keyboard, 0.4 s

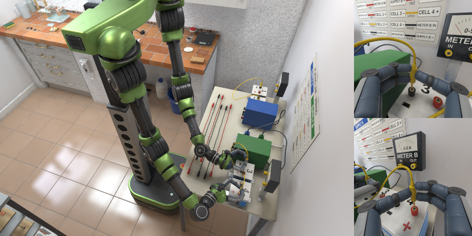R 264 1031 445, 99 0 16, 16 -1 -99, 5, tips 0 -11 127, 12 11 130, -12 11 130. L 319 1034 598, 100 0 4, 4 0 -100, 5, tips 0 11 127, 12 -11 129, -12 -11 130. Base. Camera 1180, -3 76 65, 100 4 0

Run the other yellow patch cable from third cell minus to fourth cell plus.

R> f10 w1 x5 L> f9 s1 x5
